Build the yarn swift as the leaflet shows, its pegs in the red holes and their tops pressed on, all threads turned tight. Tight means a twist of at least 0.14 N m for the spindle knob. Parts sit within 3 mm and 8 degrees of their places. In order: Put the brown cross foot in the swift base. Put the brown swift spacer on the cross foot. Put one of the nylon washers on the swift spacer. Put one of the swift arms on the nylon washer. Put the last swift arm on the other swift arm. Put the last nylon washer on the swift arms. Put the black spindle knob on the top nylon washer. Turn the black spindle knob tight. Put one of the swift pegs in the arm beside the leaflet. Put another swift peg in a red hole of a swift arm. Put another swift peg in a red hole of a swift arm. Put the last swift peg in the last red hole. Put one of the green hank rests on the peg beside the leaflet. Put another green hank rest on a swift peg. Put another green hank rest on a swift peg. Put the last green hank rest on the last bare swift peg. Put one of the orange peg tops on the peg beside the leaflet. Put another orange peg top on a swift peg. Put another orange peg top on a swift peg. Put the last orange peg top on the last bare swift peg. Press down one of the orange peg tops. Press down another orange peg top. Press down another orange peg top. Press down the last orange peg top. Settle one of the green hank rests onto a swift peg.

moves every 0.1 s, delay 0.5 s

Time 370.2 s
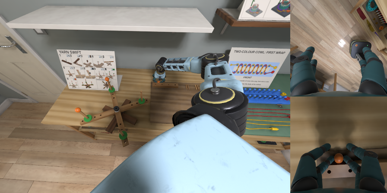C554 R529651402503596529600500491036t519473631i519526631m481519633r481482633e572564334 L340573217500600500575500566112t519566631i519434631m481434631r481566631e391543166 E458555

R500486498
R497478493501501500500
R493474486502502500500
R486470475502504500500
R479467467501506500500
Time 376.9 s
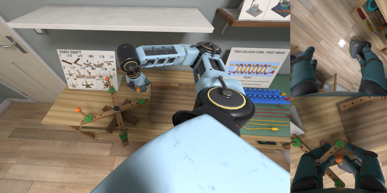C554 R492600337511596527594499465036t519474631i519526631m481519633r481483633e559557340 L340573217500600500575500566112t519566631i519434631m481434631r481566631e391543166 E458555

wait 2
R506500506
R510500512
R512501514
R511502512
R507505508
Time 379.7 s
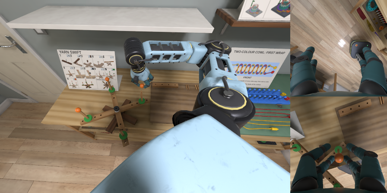C554 R497596345511596527594500465036t519474631i519526631m481519633r481483633e567554338 L340573217500600500575500566112t519566631i519434631m481434631r481566631e391543166 E458555

R502512501
hold
hold
hold
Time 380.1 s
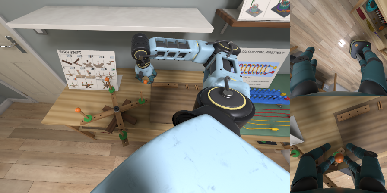C554 R502598352511596527594499465036t519474631i519526631m481519633r481483633e572553336 L340573217500600500575500566112t519566631i519434631m481434631r481566631e391543166 E458555

hold
hold
hold
hold
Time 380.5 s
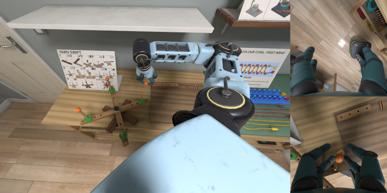C554 R502601352511596527594499465036t519474631i519526631m481519633r481483633e573554335 L340573217500600500575500566112t519566631i519434631m481434631r481566631e391543166 E458555

R498500494
R494500488
R490499484
R488499482
R488499481
R488500481
R491502485
R494503489
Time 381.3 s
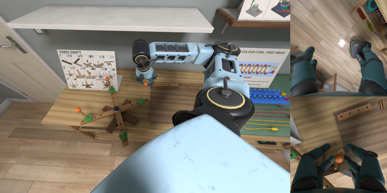C554 R501602350511596527594500465036t519474631i519526631m481519633r481483633e571554336 L340573217500600500575500566112t519566631i519434631m481434631r481566631e391543166 E458555

R497505494
R500507497
R501510499
R501511499
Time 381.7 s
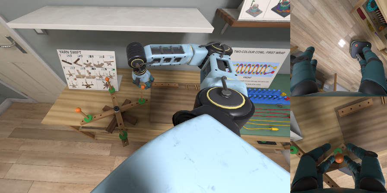C554 R496601344511596528594499465036t519474631i519526631m481519633r481483633e566556338 L340573217500600500575500566112t519566631i519434631m481434631r481566631e391543166 E458555

R501508500
hold
hold
hold
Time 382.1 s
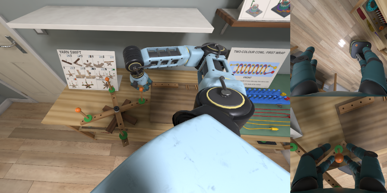C554 R495603342511596527594499465036t519474631i519526631m481519633r481483633e565557339 L340573217500600500575500566112t519566631i519434631m481434631r481566631e391543166 E458555

hold
Rm500495499r500505499
Rm500500499r500501500
Rt500498500i500502500m500502500r500498500
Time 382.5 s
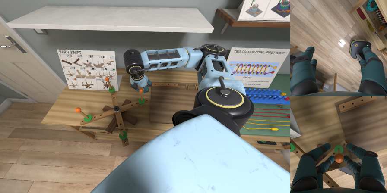C554 R495606342511596527594499465036t519474631i519526631m481519633r481483633e565558338 L340573217500600500575500566112t519566631i519434631m481434631r481566631e391543166 E458555

Rt500496500i500504500m500504500r500496500
Rt500499500i500501500r500497499
Rt500501500i500499500m500504500r500496499
Rt500503500m500506499r500492499
Ri500498500m500504499r500494499
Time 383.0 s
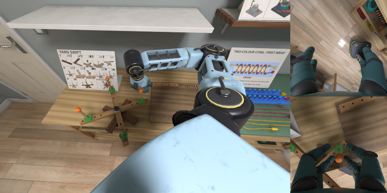C554 R495606342511596527594499465037t519473631i519526631m481521633r481482633e565558338 L340573217500600500575500566112t519566631i519434631m481434631r481566631e391543166 E458555

R501495499m500502499
R501487499m500500499r500499499
R504478499
R508473499500501500500r500501500
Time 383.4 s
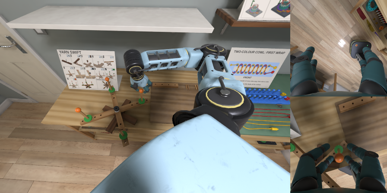C554 R495606342511596527594499465038t519473631i519527631m481525633r481477632e565558338 L340573217500600500575500566112t519566631i519434631m481434631r481566631e391543166 E458555

R517473499501505500500
R530478498502509499500
R541485500502515499500
R548493503503519498500
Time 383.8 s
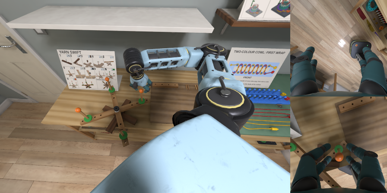C554 R495601342511596527594500465036t519474631i519526631m481526631r481473631e565557339 L340573217500600500575500566112t519566631i519434631m481434631r481566631e391543166 E458555

R551499509503522498500
R552504514503523497500
R554507517503524497500
R557509517503524496500
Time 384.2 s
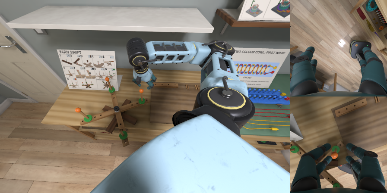C554 R505594341514595528589500454036t519474631i519526631m481526631r481474631e571553336 L340573217500600500575500566112t519566631i519434631m481434631r481566631e391543166 E458555

R561511515504524496500
R565512512503523496500e533488462
R567513507503522496500e532489458
R568513503503522496500e529489456
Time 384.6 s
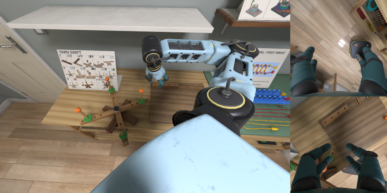C554 R520595345522594526576500435036t519474631i519526631m481526631r481474631e584550328 L340573217500600500575500566112t519566631i519434631m481434631r481566631e391543166 E458555

R568513498502521496500e526486454
R569513493502521496500
R568512487502521496500
R566511482501521496500
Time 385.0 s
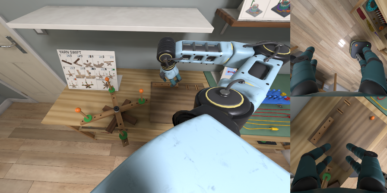C554 R541599350533592522556500417036t519474631i519526631m481526631r481474631e596545315 L340573217500600500575500566112t519566631i519434631m481434631r481566631e391543166 E458555

R564510476501522495500e511485454
R563509472501522495500e507487455
R559509470501522495500e504490459
R555511472500522495500
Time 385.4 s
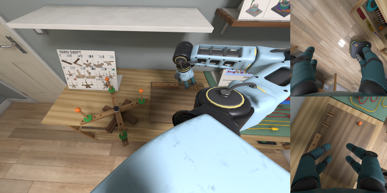C554 R567604347542590514531500405036t519474631i519526631m481526631r481474631e604540298 L340573217500600500575500566112t519566631i519434631m481434631r481566631e391543166 E458555

R553516478500522496500
R553523486499522496500
R552532493499523495500
R548541496499523495500e501511518
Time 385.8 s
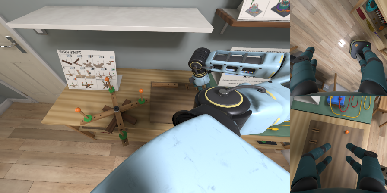C554 R585607340548587505509500400036t519474631i519526631m481526631r481474631e607535283 L340573218500600500575500566112t519566631i519434631m481434631r481566631e391543166 E458555

R539549498499523495500e501518527
R530554499499522495500e499523535
R520554500499518496500e496521538
R511547500500511497500e495518532
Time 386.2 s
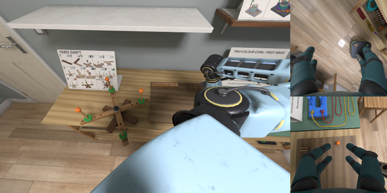C554 R603614334552585491483500401036t519474631i519526631m481526631r481474631e607533279 L340573218500600500575500566112t519566631i519434631m481434631r481566631e391543166 E458555

R505537500500506499500e495515525
R501526500
R500516500
hold
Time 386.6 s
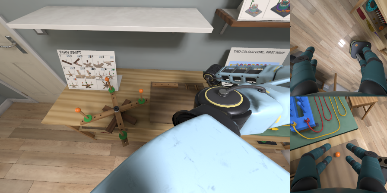C554 R614632333552582476458499409036t519474631i519526631m481526631r481474631e607540289 L340573218500600500575500566112t519566631i519434631m481434631r481566631e390543166 E458555

R500503499
hold
hold
hold
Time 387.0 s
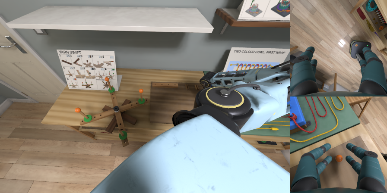C554 R616642333551581472453499412036t519474631i519526631m481526631r481474631e605544296 L340573218500600500575500566112t519566631i519434631m481434631r481566631e390543166 E458555

hold
hold
R500500499
hold
hold
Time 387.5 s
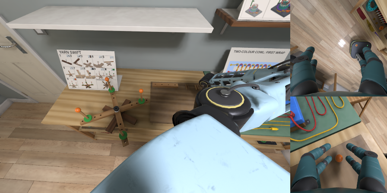C554 R615643333551582473453500412036t519474631i519526631m481526631r481474631e605544296 L340573218500600500575500566112t519566631i519434631m481434631r481566631e390543166 E458555

R499508499
R499517499500500499500
R500521499
R500520500
R500513499
R501506499
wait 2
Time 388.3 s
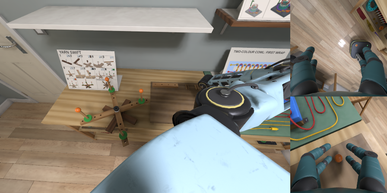C554 R615647333552581473453500412036t519474631i519526631m481526631r481474631e604546300 L340573218500600500575500566112t519566631i519434631m481434631r481566631e391543166 E458555

hold
hold
Rm500491501r500510500
hold
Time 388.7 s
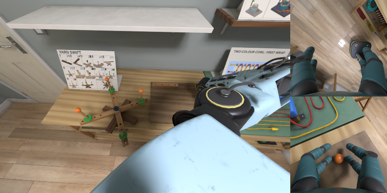C554 R615651332552581473453500412036t519474631i519526631m481526631r481474631e603547302 L340573218500600500575500566112t519566631i519434631m481434631r481566631e390543166 E458555

Rm500490500r500510500
Rm500493499
Rm500488498r500508499
Rr500510498
Rm500490498
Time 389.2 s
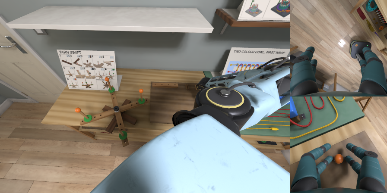C554 R615651332552581473453500411036t519474631i519526631m481521632r481480632e603547302 L340573218500600500575500566112t519566631i519434631m481434631r481566631e391543166 E458555

Rr500511497
hold
hold
R500494499
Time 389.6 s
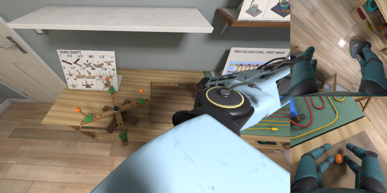C554 R615651332552581473453500411036t519474631i519526631m481518633r481482633e603547302 L340573218500600500575500566112t519566631i519434631m481434631r481566631e391543166 E458555

R500485499501499500500
R499474499501495500500e507491480
R498465499500490500500e509487471
R494455500500479500500
R489449501500468500500
R482446502500461499500
R477448504500458499500e499468459
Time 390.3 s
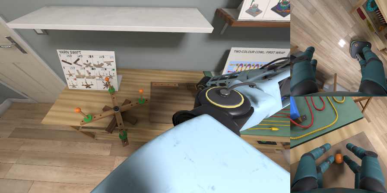C555 R615647332552581474455500411036t519474631i519526631m481518633r481482633e604545298 L340573218500600500575500566112t519566631i519434631m481434631r481566631e390543166 E458555

R475455507500460499500e497473464
R475463512500463499500e496478471
R477472523500463499500e496483483
R479477534499462500500e496487491
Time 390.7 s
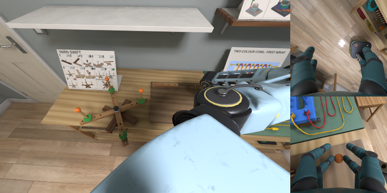C554 R612630333557582492484501401036t519474631i519526631m481518633r481482633e607536286 L340573218500600500575500566112t519566631i519434631m481434631r481566631e390543166 E458555

R477479542500460500500e497490495
R473479544500458500500e497491496
R467478542501456500500
R462478539501455500500
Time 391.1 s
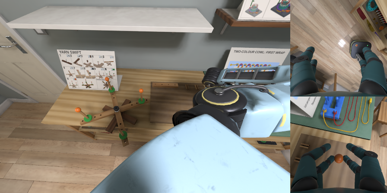C554 R603617338556581518529501404036t519474631i519526631m481518633r481482633e606528276 L340573218500600500575500566112t519566631i519434631m481434631r481566631e391543166 E458555

R457478534501455500500
R453478530501455500500
R449478524501455501500
R445478518501455501500e493487503
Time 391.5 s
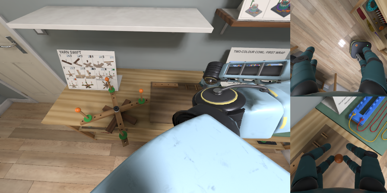C554 R594610353542581540569500428036t519474631i519526631m481518633r481482633e604525275 L340573218500600500575500566112t519566631i519434631m481434631r481566631e390543166 E458555

R442478512501456501500e493487504
R439478507501456501500e493487507
R437480501501455501500e494490508
R436481495501455501500e498498509
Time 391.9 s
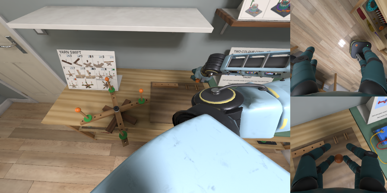C554 R576602364514581557597499478036t519474631i519526631m481518633r481482633e603520276 L340573218500600500575500566112t519566631i519434631m481434631r481566631e391543166 E458555

R435483489500455501500e504510511
R435485483500455502500
R435488477500455502500
R436489473500455502500
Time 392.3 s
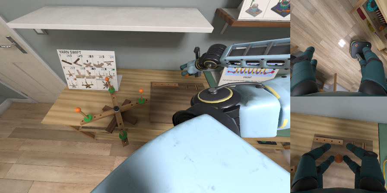C554 R555595367485581556596499528036t519474631i519526631m481518633r481482633e600516278 L340573218500600500575500566112t519566631i519434631m481434631r481566631e391543166 E458555

R438491468500455501500
R441493463500455501500
R443495459500456501500
R446497455499456501500
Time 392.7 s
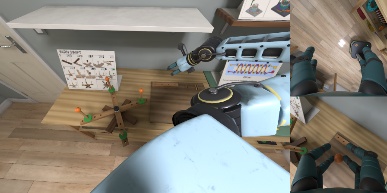C554 R535591362462581544575499567036t519474631i519526631m481518633r481482633e602520282 L340573218500600500575500566112t519566631i519434631m481434631r481566631e391543166 E458555

R448498452499456501500
R451499449499456501500
R454500446499456501500
R457502443499457501500
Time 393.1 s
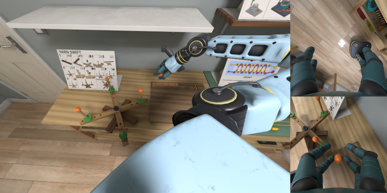C554 R514588350445581520533499595036t519474631i519526631m481518633r481482633e604529293 L340573218500600500575500566112t519566631i519434631m481434631r481566631e391543166 E458555

R461503441499458501500
R464504439500459501500
R468505437500460501500
R472506436500460501500e443536545
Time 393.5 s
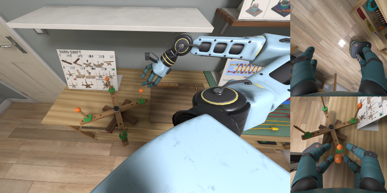C554 R497588333443582491483499599036t519474631i519526631m481518633r481482633e599537308 L340573218500600500575500566112t519566631i519434631m481434631r481566631e391543166 E458555

R473508440499461500500e435536541
R473510446500462500500e429535535
R474515455500468500500
R476519464500476500500
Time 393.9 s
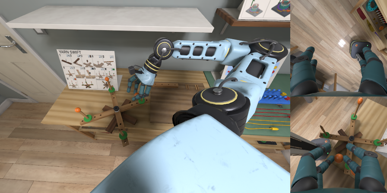C554 R485590313454582465439499579036t519474631i519526631m481518633r481482633e587549326 L340573217500600500575500566112t519566631i519434631m481434631r481566631e391543166 E458555

R484520476500486501500
R492519487
R499513495
hold
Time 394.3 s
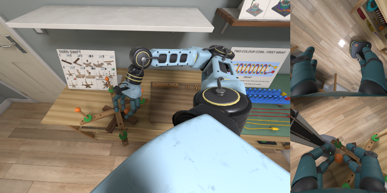C554 R476593294474582449411500546036t519474631i519526631m481518633r481482633e564561338 L340573217500600500575500566112t519566631i519434631m481434631r481566631e391543166 E458555

hold
hold
hold
hold
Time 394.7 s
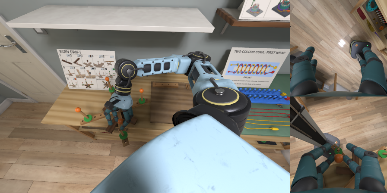C554 R472599287480581445406500534036t519474631i519526631m481518633r481482633e555566340 L340573217500600500575500566112t519566631i519434631m481434631r481566631e391543166 E458555

hold
R502499500
hold
hold
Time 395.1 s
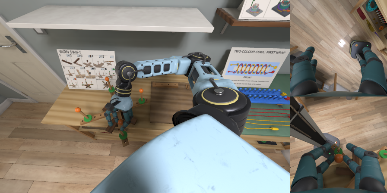C554 R471600287479581446406499535036t519474631i519526631m481518633r481482633e555566340 L340573217500600500575500566112t519566631i519434631m481434631r481566631e391543166 E458555

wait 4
R499499493
R497500486
R495500482
R496502483
R498504488
R500507494
R501510498
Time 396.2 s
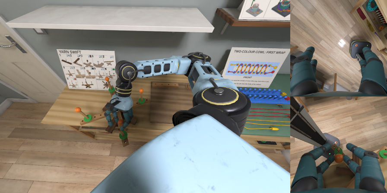C554 R471600286479581446406499535036t519474631i519526631m481518633r481482633e554567340 L340573217500600500575500566112t519566631i519434631m481434631r481566631e391543166 E458555

R502512500
R502509500
hold
hold
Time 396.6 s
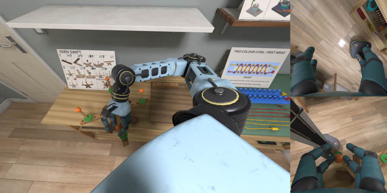C554 R470601281480581446406499535036t519474631i519526631m481518633r481482633e551568340 L340573217500600500575500566112t519566631i519434631m481434631r481566631e391543166 E458555

hold
Rm500493498r500508498
R501500500m500498499r500503499
Rt500499500i500501500m500501500r500499500
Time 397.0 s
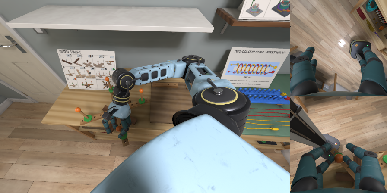C554 R470604281479581446406499535036t519474631i519526631m481518633r481482633e551570339 L340573217500600500575500566112t519566631i519434631m481434631r481566631e391543166 E458555

Rt500496500i500504500m500503500r500497500
Rt500497500i500503500m500504500r500496500
Rt500501500i500499500
Rt500502500m500508499r500491499
Rt500502500m500505499r500494499
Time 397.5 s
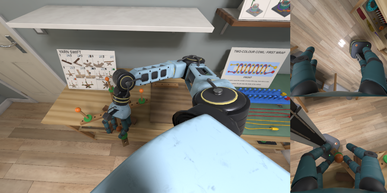C554 R469605281479581446406499535036t519474631i519526631m481520633r481481633e551570339 L340573217500600500575500566112t519566631i519434631m481434631r481566631e391543166 E458555

R503498503t500491500i500509500m500513498r500486498 L505499504
R505496510t500479500i500521500m500522499r500478499 L511500513500499500500
R508494517t500469500i500532500m500531499r500469499 L519502526500497500500
R510493522t500473500i500529500m500530499r500471500 L528505540500494500500
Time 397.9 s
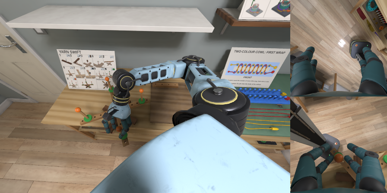C554 R469605281479581446406499535038t519473631i519527631m481524633r481477633e551570339 L340573217500600500575500566112t519566631i519434631m481434631r481566631e391543166 E458555

R511492526500501499500i500522499m500521499r500479499 L535508551500491500500
R512491529501502499500t500490499 L538510556500488500500
R511492531503506498500 L539512559501487500500
R511494531506510498500 L539514560501487500500e490492532
